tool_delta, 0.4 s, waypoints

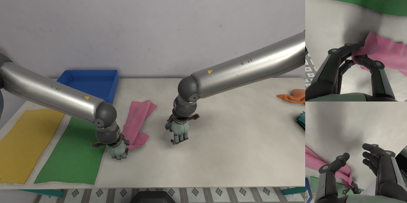R 104 555 285, -2 100 5, 40 6 -91, 32, tips 0 -26 145, 23 24 147, 0 24 147, -23 24 147. L -150 615 229, 0 99 11, -1 -11 99, 0, tips 0 3 142, 23 1 142, 0 -15 148, -23 -1 143. Base. Head 0 48. Camera 664, 0 75 67, 100 0 0

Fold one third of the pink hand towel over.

R506487494494499489510t500493500i500506500m500506500r500506500 L514497497503500500499t500483490i500504498m500520492r500505498 B500500500 E500502
